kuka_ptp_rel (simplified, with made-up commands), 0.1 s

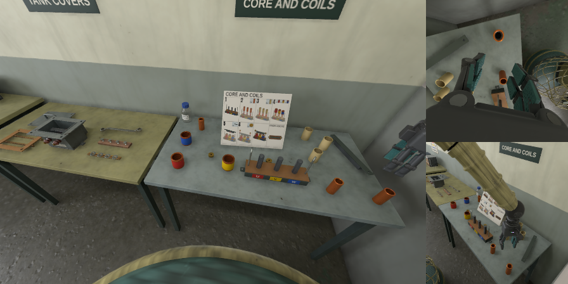R joints 157 15 -26 113 -4 -40 -87, 594 -522 205, 0 1 -100, -87 49 0, 57. Torso joints 474. Base. Camera 132 14 640, 72 13 -68, 18 -98 0

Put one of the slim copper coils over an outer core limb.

PTP_REL {A1 -0.32, A2 1.75, A3 0.15, A4 -0.21, A5 -2.14, A6 0.64, A7 -3.09}
